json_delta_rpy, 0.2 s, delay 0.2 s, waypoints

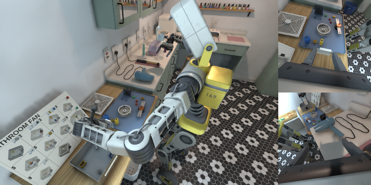R 442 -464 241, 14 81 -57, 98 -17 0, 110. L 385 402 153, 9 -71 -70, -99 -13 0, 51. Base. Camera -21 692 773, 41 -65 -64, -85 -53 0

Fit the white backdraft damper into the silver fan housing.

{"right": {"rotation": {"roll": 0.3, "pitch": 0.1, "yaw": 0.1}}, "left": {"position": {"x": -34.3, "y": 73.0, "z": -20.0}, "rotation": {"roll": -2.3, "pitch": -0.1, "yaw": 2.7}, "grip": 0.37}, "base": {"forward": -0.1, "left": 0.1, "turn_left": 0.0}}
